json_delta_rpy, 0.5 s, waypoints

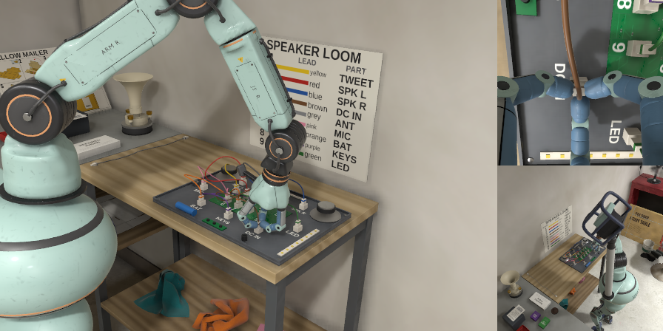R 350 -264 23, 4 29 -96, 90 -44 -9, 7, tips 0 -15 132, 12 6 132, -5 3 127. Base. Camera -412 -900 603, 69 61 -39, 67 -74 2

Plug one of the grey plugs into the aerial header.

{"arm": {"position": {"x": -0.1, "y": -0.5, "z": 11.6}, "rotation": {"roll": 0.5, "pitch": 0.0, "yaw": 0.0}, "grip": 0.17, "thumb": {"thumb_x": 0.0, "thumb_y": -5.5, "thumb_z": 0.0}, "index": {"index_x": 6.9, "index_y": 4.1, "index_z": 0.0}, "middle": {"middle_x": -11.2, "middle_y": 6.4, "middle_z": 4.1}}, "base": {"forward": 0.0, "left": 0.1, "turn_left": 0.0}}
